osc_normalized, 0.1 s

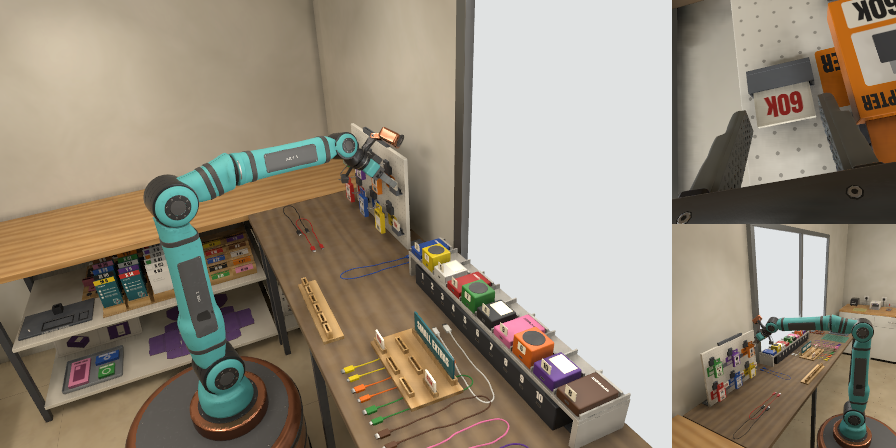R 762 114 1068, 70 -2 -71, 3 100 0, 51. Camera 97 -1264 1759, 28 83 -48, 92 -37 -11

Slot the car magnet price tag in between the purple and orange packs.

[-0.041, -0.040, -0.004, 0.000, 0.000, 0.000, 0.07]
